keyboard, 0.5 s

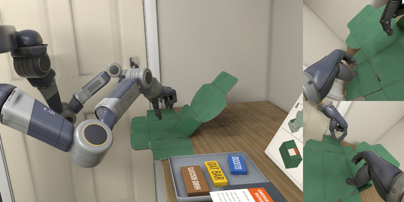R 28 336 1050, 16 95 26, 51 -31 81, 57, tips 15 11 125, 23 83 125, 6 82 126, -10 40 66, -21 39 60. L 4 348 1244, 36 93 2, -93 37 -5, 14, tips 15 -32 124, 24 -61 125, 6 -61 125, -10 -40 66, -21 -39 60. Base. Camera 1247, -2 27 96, 100 6 0

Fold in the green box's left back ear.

R> d24 f29 w34 q18 x26 thumb 0 8 0 index 0 -9 0 middle 0 -8 0 L> d67 f29 w53 k1 j11 z46 thumb 0 18 0 index 0 -18 0 middle 0 -18 0
